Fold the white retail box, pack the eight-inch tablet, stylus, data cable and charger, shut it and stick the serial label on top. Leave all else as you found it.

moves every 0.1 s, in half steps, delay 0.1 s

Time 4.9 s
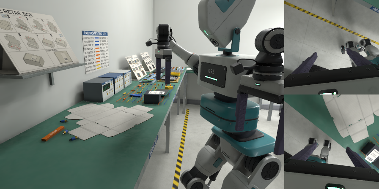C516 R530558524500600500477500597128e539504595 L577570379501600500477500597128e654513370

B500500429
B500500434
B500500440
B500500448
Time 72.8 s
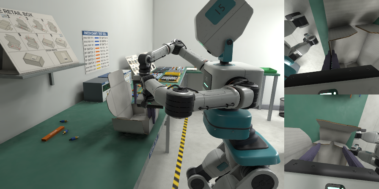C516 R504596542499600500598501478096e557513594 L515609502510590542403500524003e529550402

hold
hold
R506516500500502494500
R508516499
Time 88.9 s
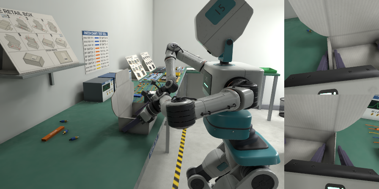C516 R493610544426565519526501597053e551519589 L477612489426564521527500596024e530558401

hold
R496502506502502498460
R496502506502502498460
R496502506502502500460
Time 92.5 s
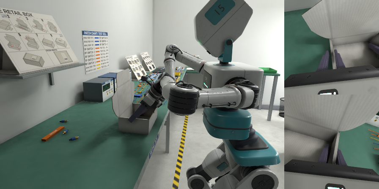C516 R493613543428567518515489598024e550522590 L487597485441579516526500597024e532546399

R535438495491510489500 L527456486489500459500
R537432493485512483500 L521466486488500453500
R535436493484512479500 L520472481486500453500
R535438495484510477500 L520474476486500455500
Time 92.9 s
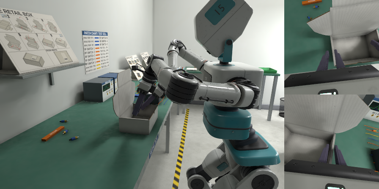C516 R502599542439578517522496597024e559512595 L493587481473596507526500597024e530537405

R532446499484508471500 L521480460489500465500
R528458500485504461500 L523488436494500479500
R524466500486502453500 L523496416499500490500
R524468502486502451500 L524500406e542508423
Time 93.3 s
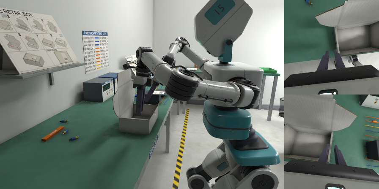C516 R508589542460591511525500597024e565510600 L498583471491600503526500597024e531536404

R522474504488500455500 L524502404e551508420
R518480501489500465500 L524502404498500500500
R512488501492500477500 L521502413
R504496500497500490500 L517502433
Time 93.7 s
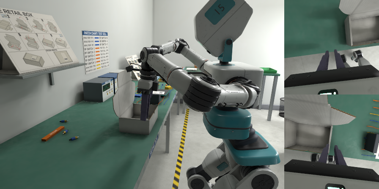C516 R512584542489599503526500597024e564512601 L503583450492600503526499596024e542538386

R500500502 L511502459
hold
L500502498
L500500500
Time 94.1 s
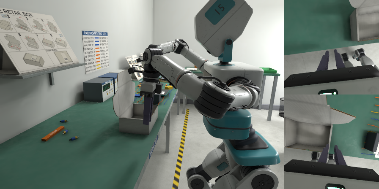C516 R512583543492600502526500597024e563513601 L505584443492600503526499596024e548540380

hold
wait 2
L502500500
hold
hold
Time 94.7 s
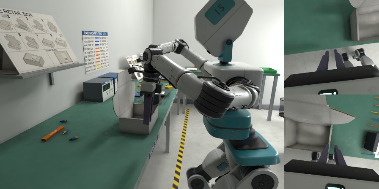C516 R512583543491600502526500597024e563513601 L506583443492600503526500596024e548540380

hold
R510504531498512500540
R517506564498524498540e539506541
R521508584498532498540
R525508592498536500540
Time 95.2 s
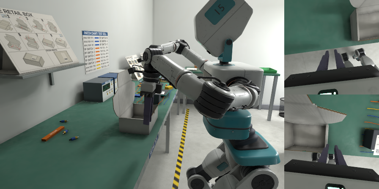C516 R514584552492600502537501593044e570515609 L506583443492600503526500596024e548540380

R526510598496538500540
R526510598496538498540e562528553 L500500500
R526512598498538498540e561526545
R524510596498538498540e559532541
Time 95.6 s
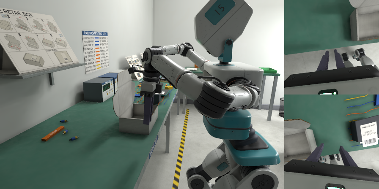C516 R519586570493600501559503581080e580520619 L506583443492600503526500596024e548540380

R526510598498538498526e557536537
R526510598500538498500
R524508598500538498500
R524510598498538498500
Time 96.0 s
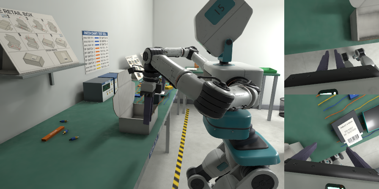C516 R525588594495600501582504558128e596530629 L506583442492600503526500596024e548540380

R526510598498538498500
R526508598500538498500
R524508598500540498500
R524510598500538498500
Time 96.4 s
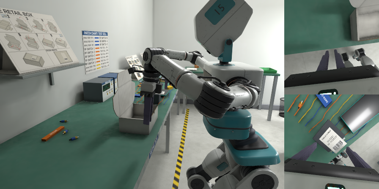C516 R530591616496600500595504531128e605539633 L506583442492600503526500596024e548540380

R524510598500538496500
R526508598500538496500
R524508598500538498500
R524510598502538498500
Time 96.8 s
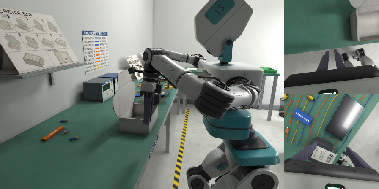C516 R535592635498600500600502506128e609543634 L506583442492600503526500596024e548540380

R524510598502538498500
R523508592500536498500
R518506576502530498500
R514504555502520498500
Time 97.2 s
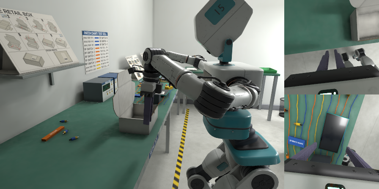C516 R540594656500600499598500478128e610545634 L506583442492600503526500596024e548540380

R506502529502510500500
hold
R498500502
hold
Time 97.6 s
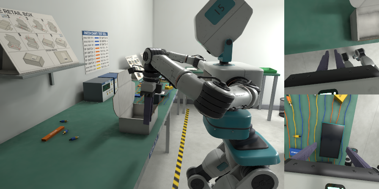C516 R542595663500600499595500468128e609545634 L506583442492600503526500596024e548540380

hold
R498520502
R496538504
R496548504
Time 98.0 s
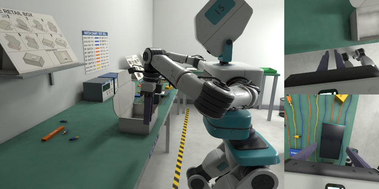C516 R541598664500600500595500468128e609545634 L506583442492600503526500596024e548540380

R496548502
R498544502
R500536502
R500528500
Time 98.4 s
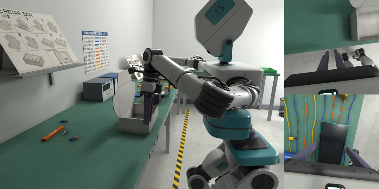C516 R541608664500600500595500468128e609547635 L506583442492600503526500596024e548540380

R500520500
R500510500
hold
hold
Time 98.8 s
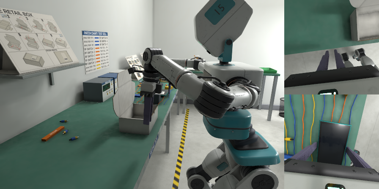C516 R541611664500600500595500469128e609548635 L506583442492600503526500596024e548540380

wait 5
R500498502500500500482
hold
hold
hold
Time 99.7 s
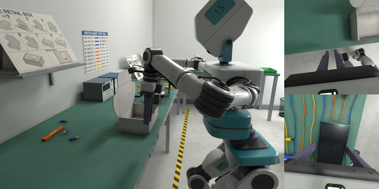C516 R541611665500600500595500469128e609548635 L506583442492600503526500596024e548540380

hold
hold
R500492498
R500474498
R497452492
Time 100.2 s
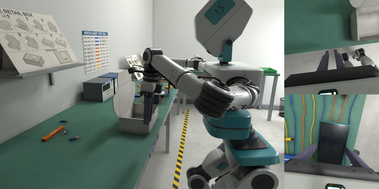C516 R541610664500600500595500469120e609548635 L506583443492600502526500596024e548540380

R494436479
R491430463
R486428447500498500500
R483440430
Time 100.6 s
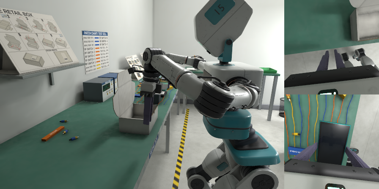C516 R539597659500600500595500469120e609546634 L506583443492600502526500597024e548540380

R482460418
R479480410
R478492402498498500500
R476498400
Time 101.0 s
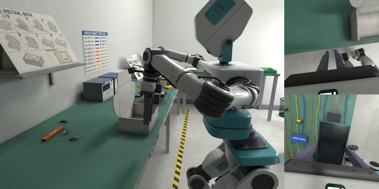C516 R535590640500600501595500469120e608544634 L506583443492600502526500597024e548540380

R478498400498498500500e482478495
R478498400
R476498400
R476500400498498500500
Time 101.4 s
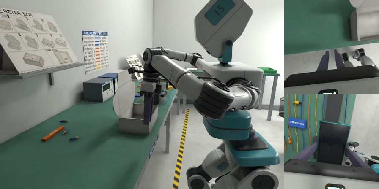C516 R531589619500600500595500470120e603540633 L506583442492600503526500597024e548541380

R476500400
R476498400
R476498400e451464480
R476500398e450462476
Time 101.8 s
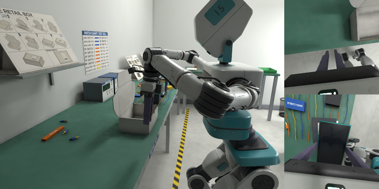C516 R526589597500600500596500471120e594534630 L506583443492600502526500596024e548541380

R476500398498498502500e442462467
R476498400
R476498400500498500500
R474498402
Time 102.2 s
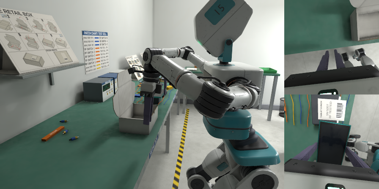C516 R522589575500600500596500472120e582526623 L506584443492600502526500597024e548540380

R468498403
R463498405498498502500
R459498406498498502500e439478435
R457498406e441480429
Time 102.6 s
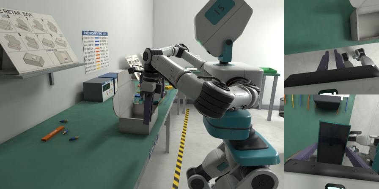C516 R514590551500600501596500473120e564520607 L506583443492600502526500597024e548540380

R457498406e442486425
R459498408e446492423
R459498408498498502500e450496420
R457504408
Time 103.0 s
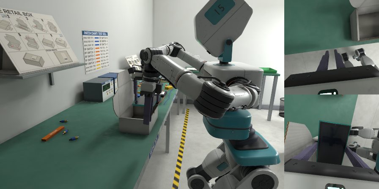C516 R505590531501600500596500473120e552518589 L506583443492600502526500597024e548540380

R459514410500498502500
R464518423
R473518442
R483512467
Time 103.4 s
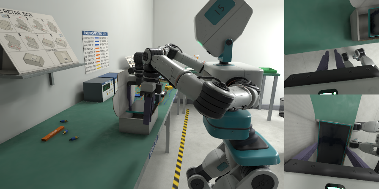C516 R499593515500600501597500474120e545520576 L506584442492600502526500597024e548540380

R493504487
hold
hold
hold
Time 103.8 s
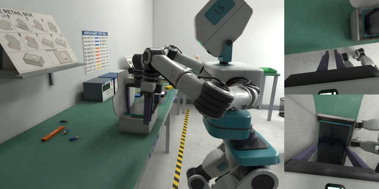C516 R497594512500600500597500474120e543521571 L506583443492600503526500596024e548540380

R500504500
R500512500
R500526500
R500538500
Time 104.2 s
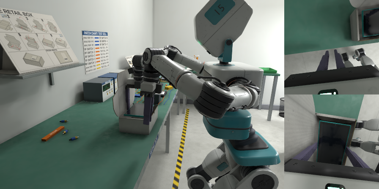C516 R497596512500600500597500474120e543522571 L506583442492600503526500596024e548540380

R500548500
R500552502
R500548502
R500540500
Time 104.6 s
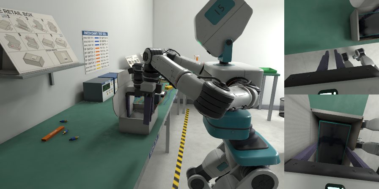C516 R497607512500600500597500474120e541527572 L506583442492600503526500597024e548540380

R500534500
R500528500
R500520500e498504496
R500514500
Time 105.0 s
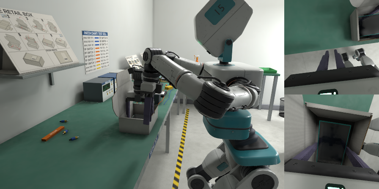C516 R497614512499600500597501474120e540530572 L506583442492600503526500596024e548540380

hold
hold
hold
hold
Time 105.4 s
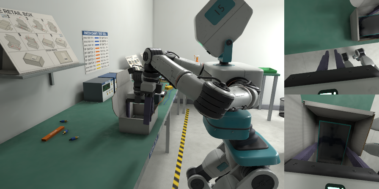C516 R497615512500600500597500474120e540530572 L506583442492600503526500597024e548541380

R500502500500500500510
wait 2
R500494500
R502486500
R500480500500500500496
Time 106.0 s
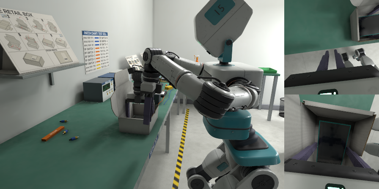C516 R497615512500600500597500474125e540530572 L506584442492600503526500596024e548541380

R500480500
R498484500
R500492500
R498502500
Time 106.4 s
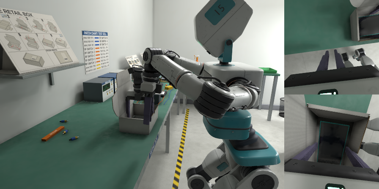C516 R497611512500600500597500474120e541529572 L506583442492600503526500596024e548541380

hold
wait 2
R500502502500500500488
hold
hold
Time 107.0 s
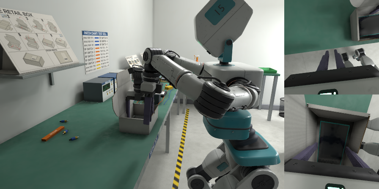C516 R497612512499600500597501474120e541529572 L506583442492600503526500596024e548541380

hold
hold
hold
R500486498
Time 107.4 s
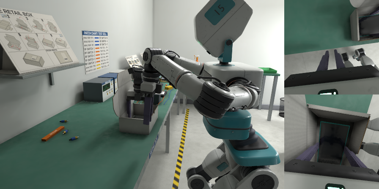C516 R497612512500600500597500474108e541529572 L506583442492600503526500596024e548541380

R500462498
R500438500
R500422502
R506418506
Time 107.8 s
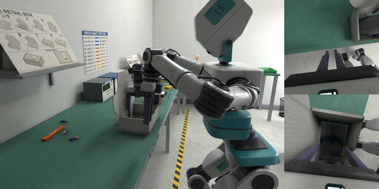C516 R497604512500600500597500474108e542526572 L506583442492600503526500597024e548541380

R511416515
R518416524
R525418534e530458526
R529418540e535458533
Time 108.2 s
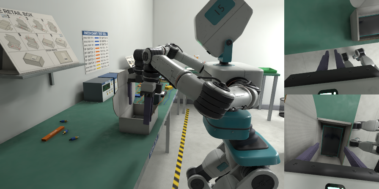C516 R499586515499600500597500474108e546518575 L506583442492600503526500596024e548541380

R531418543e535462533
R531418543
R531418543
R531418543
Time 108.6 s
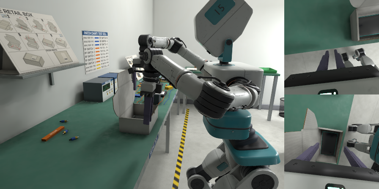C516 R506566526499600500597501474108e556508584 L506583442492600503526500596024e548540380

R531418543
R531418543
R531418543e537470511
R531420543e546458502
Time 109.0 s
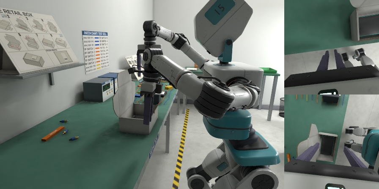C516 R512550534499600500597500474108e561504588 L506583442492600503526500596024e548540380

R531420543e553452494
R527428538e543464493
R520446528e525480494
R511468517
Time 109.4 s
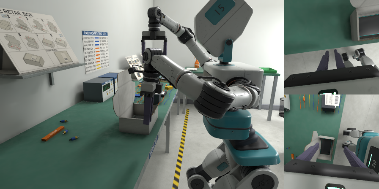C516 R519531544499600499597500474108e572495588 L506583442492600503526500597024e548541380

R504486506
hold
hold
hold
